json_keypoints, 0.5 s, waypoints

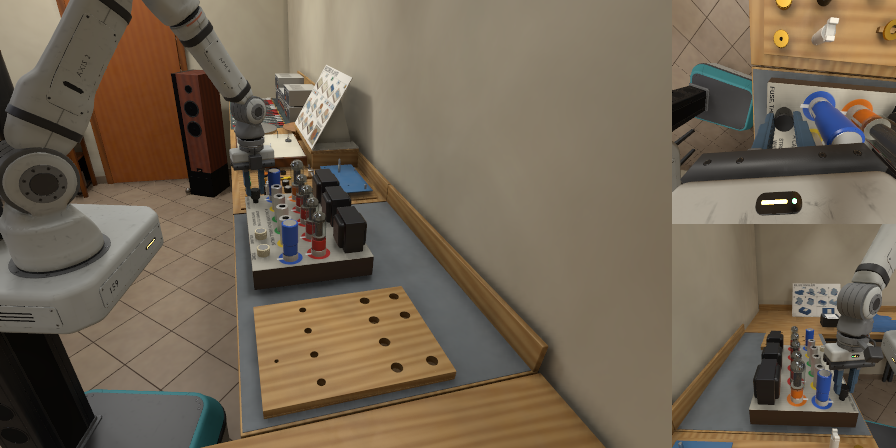R 358 366 99, 0 0 -100, 91 42 0, 26. Base. Camera 589 -606 532, 0 88 -48, 100 2 3
{"arm": {"points": [358.3, 366.6, 218.8, 337.3, 356.5, 98.9, 378.9, 376.0, 98.8]}, "base": [0.0, 0.0, 0.000]}

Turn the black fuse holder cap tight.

{"arm": {"points": [358.7, 366.7, 217.6, 341.7, 379.6, 97.7, 374.6, 353.0, 97.6]}, "base": [0.0, 0.0, -0.001]}
